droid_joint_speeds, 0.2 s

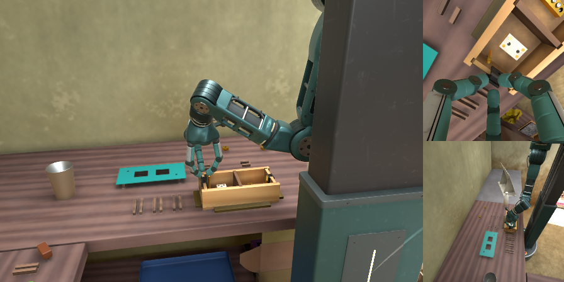R joints -80 1 121 -39 -104 -125, 196 288 96, 0 0 -100, -99 -16 0, 16, tips 0 -17 153, 14 8 153, -14 8 153. Torso joints 761. Base. Camera -621 358 534, 91 -11 -39, -13 -99 -3

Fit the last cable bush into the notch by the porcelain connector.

[0.06, -0.13, 0.15, 0.33, 0.38, -0.58, 0.95, 0.000, 0.013, -0.001, -0.010, -0.006, 0.000, 0.013, -0.008, -0.001, 0.000, 0.000, 0.000, 0.00]
